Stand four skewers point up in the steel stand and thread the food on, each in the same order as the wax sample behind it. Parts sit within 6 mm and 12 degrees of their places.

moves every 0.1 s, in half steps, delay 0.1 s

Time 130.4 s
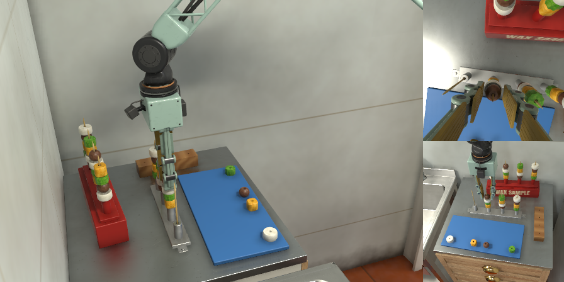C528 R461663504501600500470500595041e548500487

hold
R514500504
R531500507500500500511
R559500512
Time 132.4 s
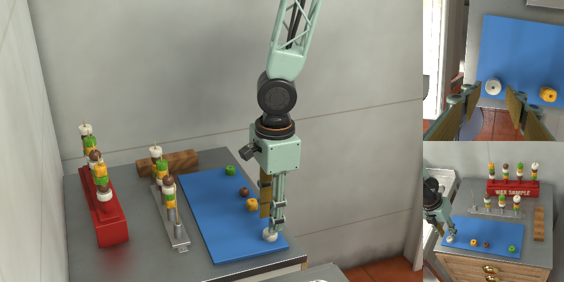C528 R527680481499600501473499596052e563483476

R500500500
R500502500
R500512500
R500522500
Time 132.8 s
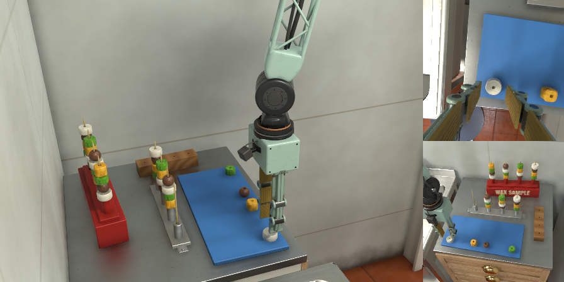C528 R527681481500600500473500596052e563483477

R500534500
R500540500
R500538500
R500530500
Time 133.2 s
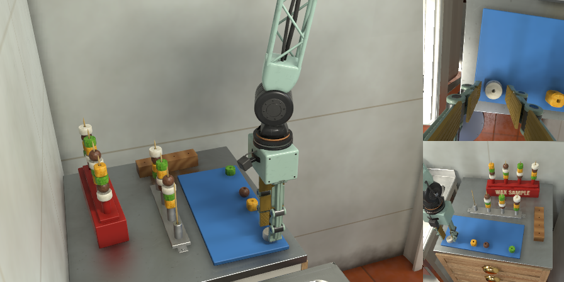C528 R527688481501600500473500596052e557488477

R500514500
hold
hold
R500500500499500501481
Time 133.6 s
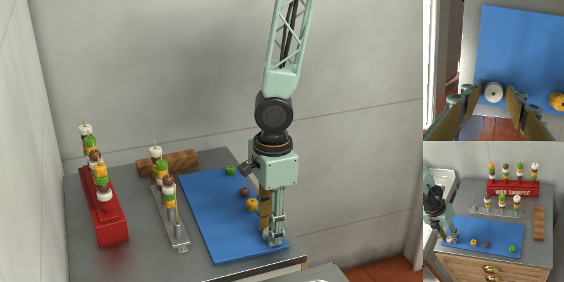C528 R527691481500600500473500596052e554491478

hold
R501500501500500500500
hold
R500500500
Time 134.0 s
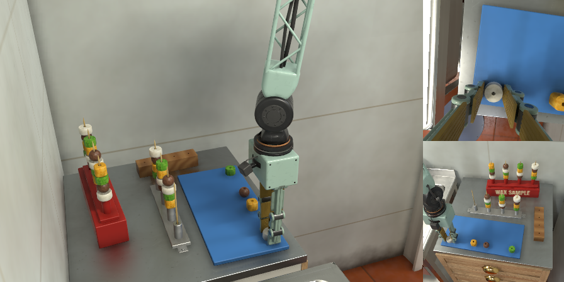C528 R527691481500600500473500596037e554491478

hold
hold
R500500500500500500495
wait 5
R500486500
R497468500
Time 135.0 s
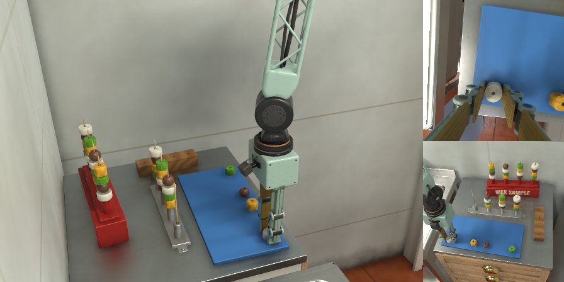C528 R527691481500600500473500596036e554491478

R489442502
R473426506
R446428509
R419444514500498497500
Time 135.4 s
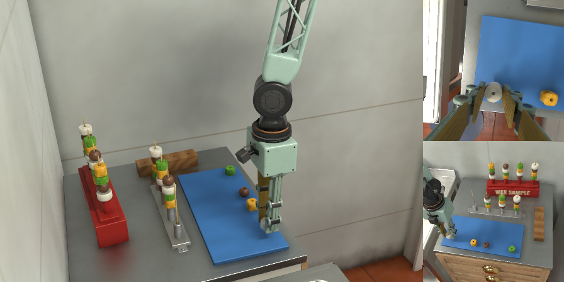C528 R525680482499600500473500596036e562484477

R400460517
R396466519500498500500
R394466517
R394466517501498504500
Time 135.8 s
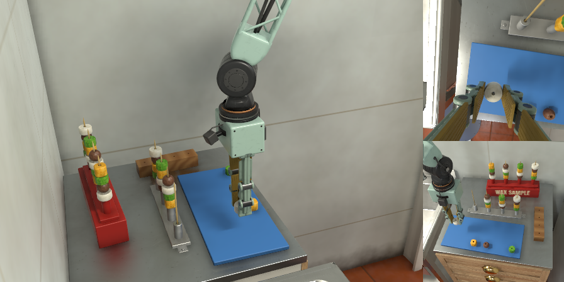C528 R506670485502600500471501596036e563483477

R399470516
R409472515501498504500
R430480512
R456488508
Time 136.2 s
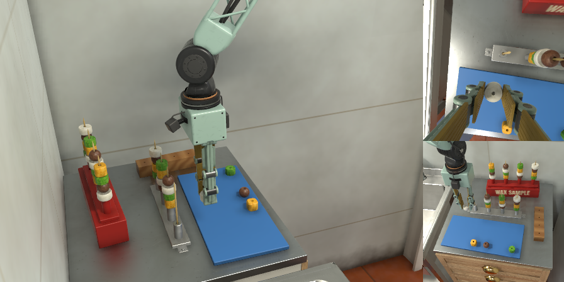C528 R485663488502600500470501595036e558487478

R479496503
hold
R500498500
hold
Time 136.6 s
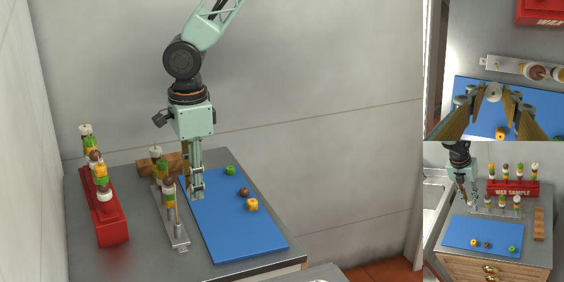C528 R480661489501600500470500595036e557489478

hold
R497492500
R496478498
R492454497
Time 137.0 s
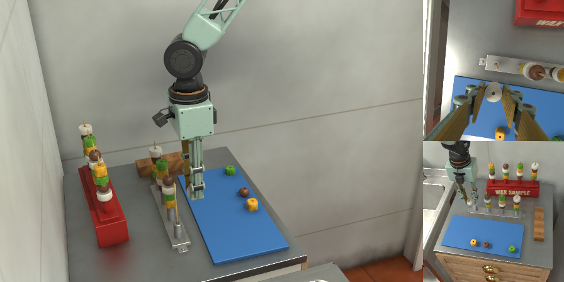C528 R479661489500600500470500595036e558488478

R489438497
R482432495
R475440493
R461464489
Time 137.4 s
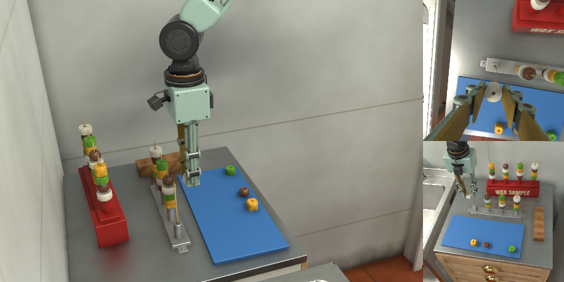C528 R477649488499600500470500595036e563483477

R453488486
R460512488
R476526495
R490530498
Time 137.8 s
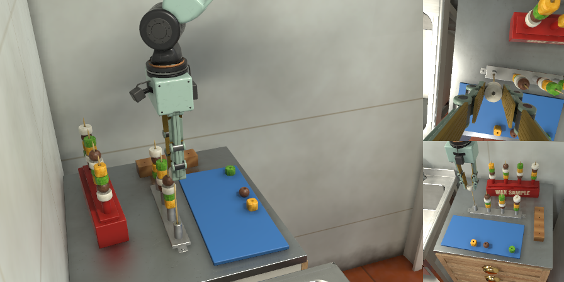C528 R469645485502600500470500595036e559486475

R499536499
R500552500
R500568500
R500586500
